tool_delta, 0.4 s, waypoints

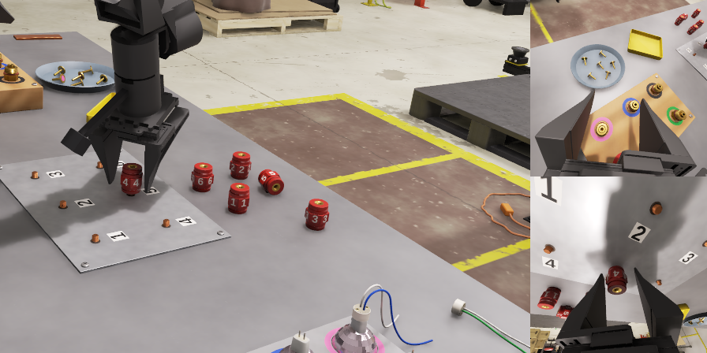R -129 429 912, 7 97 25, -96 0 28, 50. L -430 345 1326, 78 62 -9, -11 -2 -99, 75. Camera 454, 5 40 91, 99 -12 0

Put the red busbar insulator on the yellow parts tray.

R502499499531484586500 L500500500
